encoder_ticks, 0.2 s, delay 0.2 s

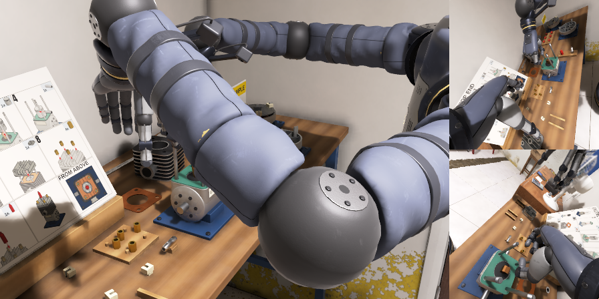R joints 85 27 -76 92 95 -66 -15, 528 8 980, -1 -1 -100, 21 98 -1, 15, tips 17 26 107, 17 68 107, 6 43 73, -10 39 66, -22 40 57. L joints 96 62 -71 99 109 -78 -18, 514 244 1093, 0 0 -100, -52 85 -1, 96, tips 15 12 123, 21 -106 124, 4 -106 125, -13 -107 122, -28 -104 102. Torso joints 629. Base. Camera 225 841 1380, 24 -88 -42, -97 -26 -1
3020,2359,1179,3095,3134,1292,1879,15,17,26,107,17,68,107,6,43,73,-10,39,66,-22,40,57,3141,2748,1244,3173,3289,1156,1844,96,15,12,123,21,-106,124,4,-106,125,-13,-107,122,-28,-104,102,629,0,0,2048

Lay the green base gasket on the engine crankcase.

3057,2352,1189,3076,3173,1263,1882,15,17,26,107,17,68,107,6,43,74,-11,41,71,-21,40,59,3143,2749,1245,3174,3290,1154,1845,96,15,12,123,21,-106,124,4,-106,125,-13,-107,122,-28,-104,102,628,0,0,2048
